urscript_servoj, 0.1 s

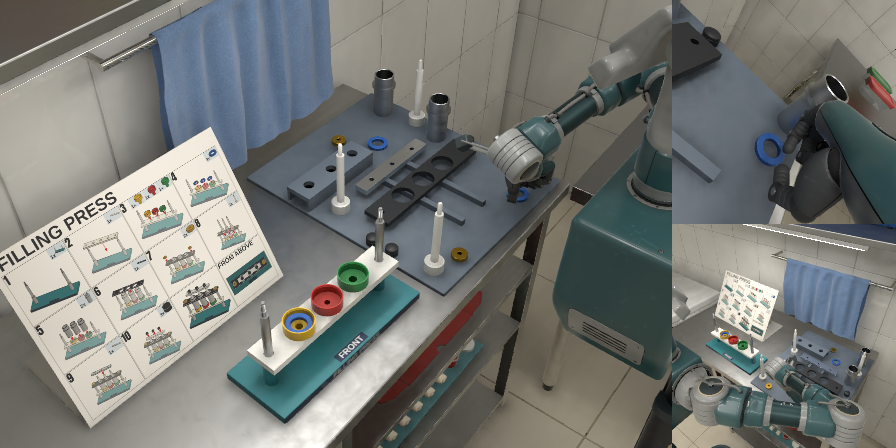R joints 82 63 -107 135 51 -116 153, 362 -293 39, 1 -11 -99, 16 -98 11, 5, tips 17 33 107, 18 61 107, 6 44 74, -10 40 66, -21 39 60. Torso joints 637. Base. Camera -121 808 1036, 48 -55 -68, -76 -65 -1
servoj([1.4309, 1.1055, -1.8720, 2.3568, 0.8974, -2.0176, 2.6762])
rq_move(243)
set_thumb([0.017, 0.033, 0.107])
set_index([0.018, 0.061, 0.107])
set_middle([0.006, 0.044, 0.074])
set_ring([-0.010, 0.040, 0.066])
set_little([-0.021, 0.039, 0.060])
set_torso([0.637])
set_base([0.000, 0.000, 0.0000])

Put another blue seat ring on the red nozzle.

servoj([1.4255, 1.1061, -1.8761, 2.3489, 0.8876, -2.0089, 2.6724])
rq_move(242)
set_index([0.018, 0.062, 0.108])
set_middle([0.006, 0.044, 0.075])
set_ring([-0.010, 0.040, 0.067])
set_base([0.000, 0.000, -0.0002])
